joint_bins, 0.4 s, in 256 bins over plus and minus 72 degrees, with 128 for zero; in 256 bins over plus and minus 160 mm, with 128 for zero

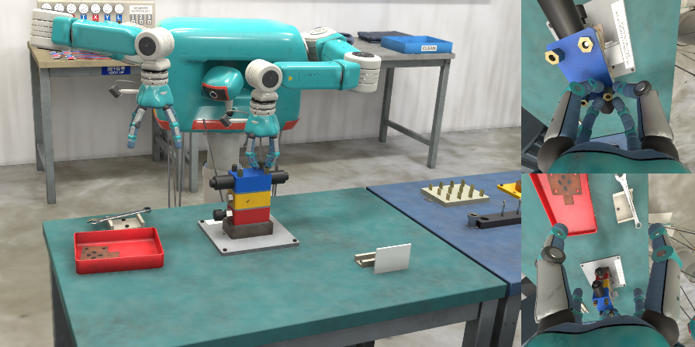R joints 91 62 -76 102 -78 89 107, 458 -232 246, 0 0 -100, -67 74 0, 126, tips 0 -73 123, 73 0 123, 0 73 123, -73 0 123. L joints 87 24 -70 82 88 -94 113, 459 22 178, -1 3 -100, -79 -62 -1, 21, tips 0 18 123, 17 0 123, 0 -17 123, -18 0 123. Torso joints 475. Base. Camera 1977 -307 707, -92 20 -34, 19 98 5

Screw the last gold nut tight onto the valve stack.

128 128 128 128 128 128 128 255 128 128 128 128 128 128 128 128 128 128 128 128 128 128 128 128 128 128 211 25 128 125 128 124 128 128 128 132 128 132 128 128 127 128 128 128
